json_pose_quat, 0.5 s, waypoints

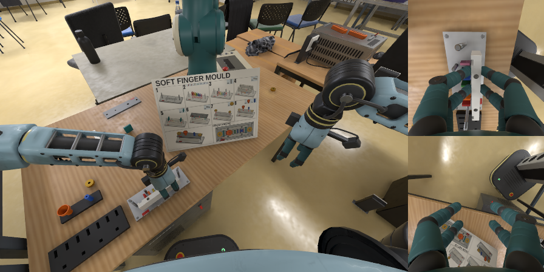R 328 -288 208, 0 0 -100, -72 69 0, 48, tips 19 -32 131, 19 32 131, -19 32 131, -19 -32 131. L 331 90 63, 0 -1 -100, -86 -51 1, 10, tips 19 13 131, 19 -13 130, -19 -13 130, -19 13 131. Base. Camera 127 -11 591, 60 -8 -79, -13 -99 0
{"right": {"position": [0.328, -0.288, 0.208], "rotation": [0.002, -0.392, 0.920, 0.000], "gripper": 0.048, "thumb": [0.019, -0.032, 0.131], "index": [0.019, 0.032, 0.131], "middle": [-0.019, 0.032, 0.131], "ring": [-0.019, -0.032, 0.131]}, "left": {"position": [0.331, 0.090, 0.063], "rotation": [0.004, 0.868, -0.496, 0.001], "gripper": 0.010, "thumb": [0.019, 0.013, 0.131], "index": [0.019, -0.013, 0.130], "middle": [-0.019, -0.013, 0.130], "ring": [-0.019, 0.013, 0.131]}, "base": [0.000, 0.000, 0.000]}

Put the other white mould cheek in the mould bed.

{"right": {"position": [0.328, -0.289, 0.207], "rotation": [-0.001, -0.392, 0.920, 0.002]}, "left": {"position": [0.331, 0.090, 0.052], "rotation": [0.000, 0.866, -0.500, 0.000], "gripper": 0.000, "thumb": [0.019, -0.004, 0.123], "index": [0.019, 0.017, 0.112], "middle": [-0.019, 0.016, 0.113], "ring": [-0.019, -0.016, 0.114]}, "base": [0.000, 0.000, 0.001]}
